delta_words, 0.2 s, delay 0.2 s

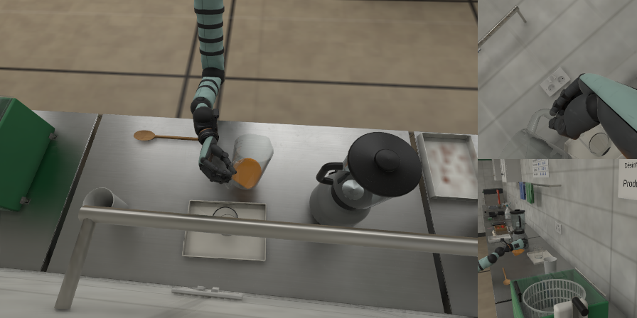R -55 699 274, 76 4 -65, -61 -29 -74, 4, tips 14 36 124, 21 54 124, 5 55 126, -12 57 122, -29 52 109. Base. Camera 880, -4 91 41, 100 4 0

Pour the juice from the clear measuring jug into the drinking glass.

R left 66 up 39 near 3 tipnear 5 cw 15 tipleft 5 close 4t507533484i499488494m500490495r501492497l499499500 B500500500
